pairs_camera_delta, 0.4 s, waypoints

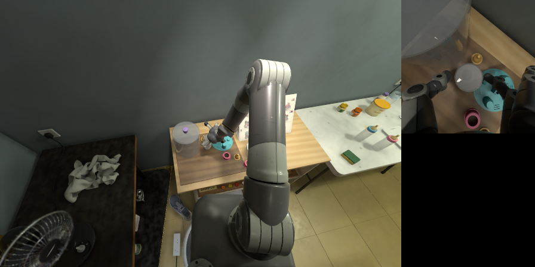R 52 38 1090, -33 24 91, 66 -64 40, 72, tips 0 -49 175, 30 123 159, 0 46 178, -30 122 159. Camera 1035, 0 -57 -82

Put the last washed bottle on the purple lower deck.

position x=+0 y=+0 z=+0 rotation rx=+0.0 ry=-0.2 rz=+0.2 grip=-12 thumb thumb_x=+0 thumb_y=+6 thumb_z=+0 index index_x=+0 index_y=+2 index_z=-2 middle middle_x=+0 middle_y=-7 middle_z=+0 ring ring_x=+0 ring_y=+2 ring_z=-2
